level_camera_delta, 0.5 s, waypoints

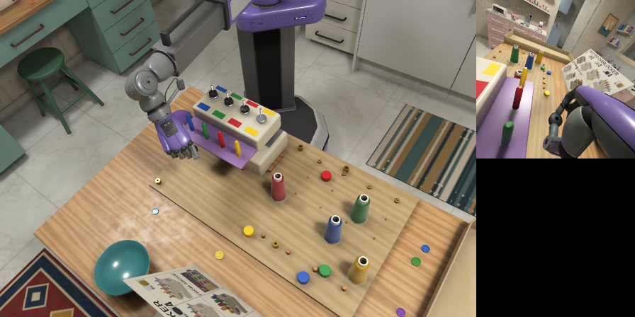R -223 845 633, 19 98 9, 43 0 -90, 4, tips 18 30 104, 18 64 105, 7 33 76, -8 29 69, -17 31 61. Base. Camera 1037, -9 81 58, 99 11 0

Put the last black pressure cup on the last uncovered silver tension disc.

R599429536500515500496t500504498i501494497m500499495r500500494l501500497
